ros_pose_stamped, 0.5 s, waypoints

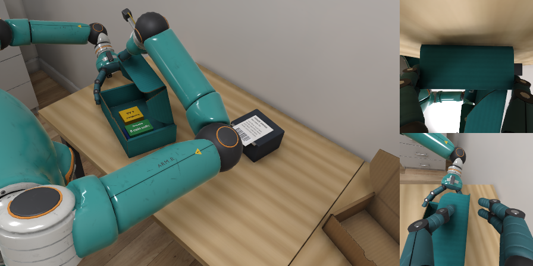R 490 211 233, 24 71 -66, 94 -1 33, 42, tips 0 -30 145, 12 30 146, -12 29 146. L 461 264 54, -12 -91 -41, 99 -15 3, 126, tips 0 86 139, 12 -82 141, -12 -85 139. Base. Camera 68 -528 768, 48 51 -71, 78 -62 8
right_pose: {position: {x: 0.4900, y: 0.2114, z: 0.2332}, orientation: {x: -0.600, y: -0.686, z: -0.379, w: 0.158}}
right_gripper: {position: 0.0423}
right_thumb: {thumb_x: 0.0000, thumb_y: -0.0299, thumb_z: 0.1453}
right_index: {index_x: 0.0115, index_y: 0.0296, index_z: 0.1461}
right_middle: {middle_x: -0.0115, middle_y: 0.0295, middle_z: 0.1464}
left_pose: {position: {x: 0.4610, y: 0.2637, z: 0.0535}, orientation: {x: 0.641, y: 0.540, z: -0.404, w: 0.366}}
left_gripper: {position: 0.1261}
left_thumb: {thumb_x: 0.0000, thumb_y: 0.0856, thumb_z: 0.1386}
left_index: {index_x: 0.0115, index_y: -0.0824, index_z: 0.1411}
left_middle: {middle_x: -0.0115, middle_y: -0.0851, middle_z: 0.1394}
base: {forward: 0.0000, left: 0.0000, turn_left: 0.000}

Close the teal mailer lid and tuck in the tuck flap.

right_pose: {position: {x: 0.4550, y: 0.2181, z: 0.1760}, orientation: {x: -0.573, y: -0.711, z: -0.379, w: 0.147}}
right_gripper: {position: 0.0446}
right_thumb: {thumb_x: 0.0000, thumb_y: -0.0324, thumb_z: 0.1457}
right_index: {index_x: 0.0115, index_y: 0.0299, index_z: 0.1462}
right_middle: {middle_x: -0.0115, middle_y: 0.0296, middle_z: 0.1463}
left_pose: {position: {x: 0.4607, y: 0.2630, z: 0.0535}, orientation: {x: 0.641, y: 0.540, z: -0.403, w: 0.366}}
left_thumb: {thumb_x: 0.0000, thumb_y: 0.0700, thumb_z: 0.1457}
left_index: {index_x: 0.0115, index_y: -0.0690, index_z: 0.1465}
left_middle: {middle_x: -0.0115, middle_y: -0.0742, middle_z: 0.1445}
base: {forward: -0.0001, left: 0.0001, turn_left: 0.000}
